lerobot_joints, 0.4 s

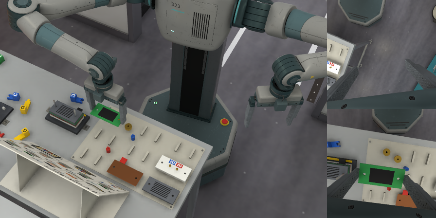R joints 101 43 -99 121 -84 84 -93, 509 -187 967, 0 1 -100, 17 99 1, 119. L joints 129 66 -111 124 111 -95 79, 449 361 1091, 0 0 -100, -39 92 0, 128. Torso joints 679. Base. Camera 1326 264 2279, -56 -17 -81, -31 95 2
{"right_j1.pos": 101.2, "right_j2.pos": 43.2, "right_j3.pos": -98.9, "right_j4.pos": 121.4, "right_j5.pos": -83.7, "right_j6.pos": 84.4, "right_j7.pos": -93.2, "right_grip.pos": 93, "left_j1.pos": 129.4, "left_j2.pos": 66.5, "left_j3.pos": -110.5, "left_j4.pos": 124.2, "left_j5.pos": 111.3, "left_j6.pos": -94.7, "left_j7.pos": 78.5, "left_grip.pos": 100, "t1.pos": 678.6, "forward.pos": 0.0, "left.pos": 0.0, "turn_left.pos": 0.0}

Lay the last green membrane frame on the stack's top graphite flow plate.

{"right_j1.pos": 102.8, "right_j2.pos": 58.9, "right_j3.pos": -99.9, "right_j4.pos": 120.2, "right_j5.pos": -83.8, "right_j6.pos": 87.7, "right_j7.pos": -109.6, "right_grip.pos": 89, "left_j1.pos": 129.5, "left_j2.pos": 66.4, "left_j3.pos": -110.5, "left_j4.pos": 124.1, "left_j5.pos": 111.3, "left_j6.pos": -94.8, "left_j7.pos": 78.5, "left_grip.pos": 100, "t1.pos": 678.1, "forward.pos": 0.0, "left.pos": 0.0, "turn_left.pos": 0.0}
